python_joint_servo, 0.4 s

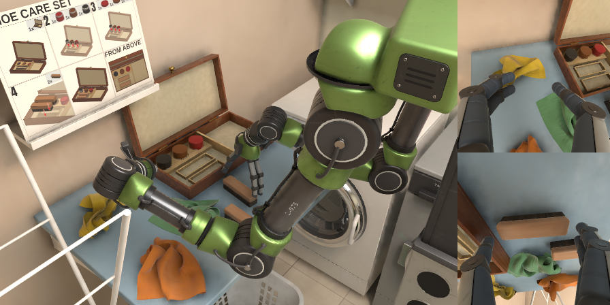R joints -27 1 113 -13 -74 -142, 491 -12 944, 3 22 -97, -99 13 0, 126, tips 0 -75 146, 12 74 146, -12 74 147. L joints 23 17 100 64 -105 54, 640 278 1053, 69 -28 -67, -35 -94 3, 59, tips 0 39 146, 12 -38 146, -12 -37 146. Torso joints 689. Base. Camera -179 808 1815, 53 -61 -59, -75 -66 -1
right.servo_j([-0.468, 0.017, 1.975, -0.231, -1.300, -2.479])
right.gripper.move(0.126)
right.move_thumb(0.000, -0.075, 0.146)
right.move_index(0.012, 0.074, 0.146)
right.move_middle(-0.012, 0.074, 0.147)
left.servo_j([0.406, 0.288, 1.747, 1.116, -1.832, 0.936])
left.gripper.move(0.059)
left.move_thumb(0.000, 0.039, 0.146)
left.move_index(0.012, -0.038, 0.146)
left.move_middle(-0.012, -0.037, 0.146)
torso.move(0.689)
base.move(0.000, 0.000, 0.000)

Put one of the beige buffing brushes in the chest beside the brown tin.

right.servo_j([-0.466, 0.007, 1.949, -0.231, -1.267, -2.463])
